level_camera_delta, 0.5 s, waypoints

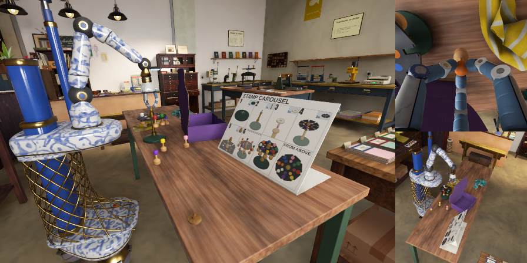R -308 200 1141, 1 100 1, 19 -1 98, 16, tips 0 -15 146, 14 8 146, -14 8 146. Base. Camera 1191, -1 32 95, 100 4 0

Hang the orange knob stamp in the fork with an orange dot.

R494506441499482501485t500509496i489494494m510494495 B500500500
